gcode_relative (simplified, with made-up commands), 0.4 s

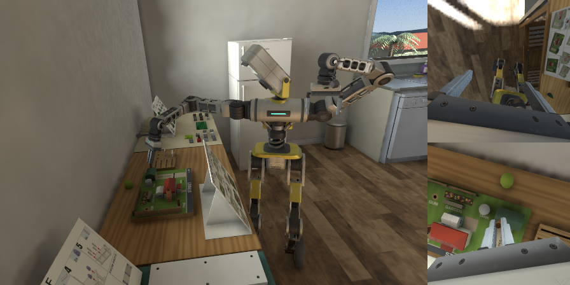R 298 -669 921, 26 -22 -94, -65 -76 0, 11. L 289 181 1208, 0 0 -100, 0 -100 0, 110. Base. Camera 1429 -10 1540, -89 -23 -39, -23 97 -5

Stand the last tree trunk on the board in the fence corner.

T1 G91 G1 X88.7 Y31.8 Z-5.1 A0.0 B0.0 C0.0 S0.0
